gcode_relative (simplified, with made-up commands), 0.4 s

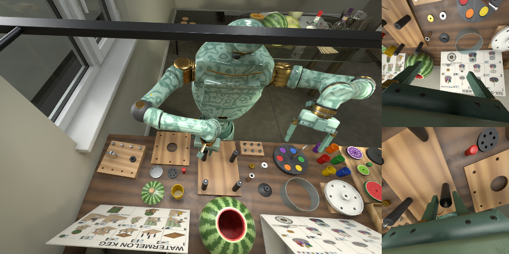R 435 -113 110, 0 0 -100, -15 -99 0, 35. L 473 249 308, 48 -16 -86, 34 94 1, 110. Base. Camera 810 -176 877, -56 -2 -83, -5 100 1

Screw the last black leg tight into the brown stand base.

T1 G91 G1 X0.5 Y-0.7 Z0.5 A-0.1 B-0.4 C45.7 S35.0
